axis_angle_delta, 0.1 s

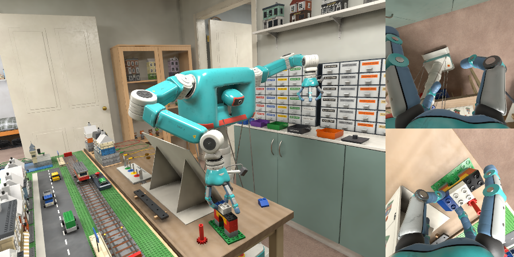R 445 -446 846, 11 0 -99, -9 -100 -1, 28, tips 0 -20 122, 79 0 120, 0 21 122, -76 0 122. L 331 401 1083, 1 1 -100, 89 46 1, 54, tips 0 33 114, 96 0 108, 0 -34 114, -96 0 109. Base. Camera 966 -946 1269, -77 60 -22, 63 78 -8

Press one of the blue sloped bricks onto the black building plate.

right position: 0.0 0.0 0.3; rotation: 0.40 0.79 0.47 0.1; gripper: 3.2; thumb: 0.0 -0.3 0.0; index: 0.0 0.0 0.0; middle: 0.0 0.2 0.0; ring: 0.0 0.0 0.0
left position: 0.0 0.0 0.0; gripper: 5.4; thumb: 0.0 0.0 0.0; index: 0.0 0.0 0.0; middle: 0.0 0.0 0.0; ring: 0.0 0.0 0.1
base: 0.0 0.0 0.0
